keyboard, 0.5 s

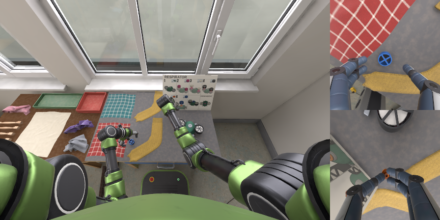R 31 803 492, 0 100 0, -50 0 -86, 3, tips 0 -8 144, 12 12 146, -12 11 146. L -246 816 269, 0 100 0, 83 0 57, 79, tips 0 49 145, 12 -47 147, -12 -47 147. Base. Head 0 57. Camera 1633, 0 84 54, 100 0 0

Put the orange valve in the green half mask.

R> d37 r17 s23 k3 j2 x3
